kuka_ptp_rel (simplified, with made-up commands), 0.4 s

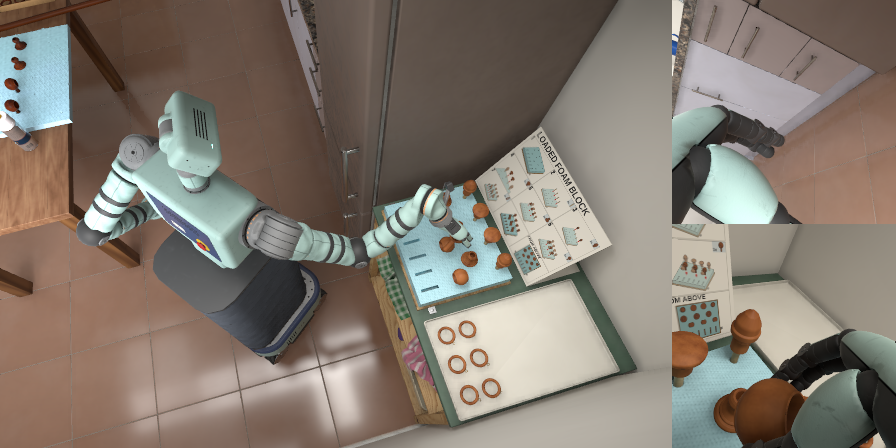R joints 30 28 40 104 30 -139 113, 404 -602 1030, 33 -8 -94, -25 -97 -1, 45, tips 13 9 105, 20 66 105, 5 67 105. L joints -57 17 0 109 6 0 -6, 82 386 691, 17 28 -94, -98 7 -16, 81, tips 13 10 103, 18 -89 104, 3 -90 105. Torso joints 286. Base. Camera -200 -636 2216, 32 27 -91, 59 -81 -3

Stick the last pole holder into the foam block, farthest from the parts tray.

R: PTP_REL {A1 -0.21, A2 0.40, A3 0.08, A4 -0.63, A5 0.17, A6 0.61, A7 -0.13}
R: GRIP(29.8)
L: PTP_REL {A1 -0.22, A2 -0.44, A3 -0.01, A4 0.45, A5 -0.20, A6 -0.30, A7 -0.19}
SET_base({forward -11.0, left 38.1, turn_left 1.54})
